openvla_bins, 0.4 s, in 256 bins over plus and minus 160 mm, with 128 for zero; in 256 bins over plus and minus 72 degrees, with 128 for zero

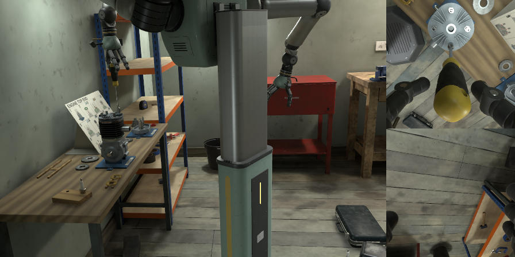R 438 -137 1870, -18 90 39, -97 -11 -21, 117, tips 0 -68 145, 23 67 147, 0 67 147, -23 67 147. L -356 -265 1603, 5 96 28, -56 -20 80, 44, tips 0 32 144, 23 -103 129, 0 -30 147, -23 -103 129. Base. Camera 596, -5 -96 -27

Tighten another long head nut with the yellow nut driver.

128 128 128 128 128 128 238 128 128 128 128 128 128 128 128 128 128 128 128 128 127 128 124 41 103 91 128 128 128 128 128 128 128 128 128 128 128 128 128 128 128
